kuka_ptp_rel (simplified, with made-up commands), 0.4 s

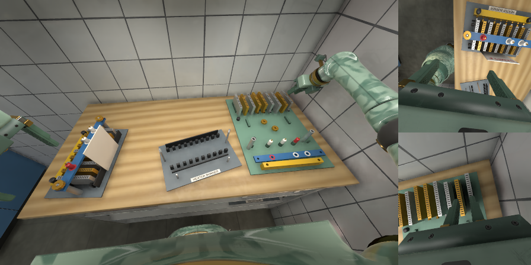R joints 71 52 -50 53 90 -75 16, 661 -522 122, 51 1 -86, 0 -100 -1, 24. L joints 62 85 -31 140 156 -135 5, 301 343 248, 1 0 -100, 98 -18 1, 110. Torso joints 310. Base. Camera 152 -7 518, 61 -6 -79, -10 -100 0

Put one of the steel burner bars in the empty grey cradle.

R: PTP_REL {A1 2.24, A2 -4.76, A3 0.74, A4 -11.21, A5 -0.84, A6 2.85, A7 -7.84}
L: PTP_REL {A1 0.05, A2 -0.08, A3 -0.04, A4 -0.01, A5 0.05, A6 -0.11, A7 0.12}
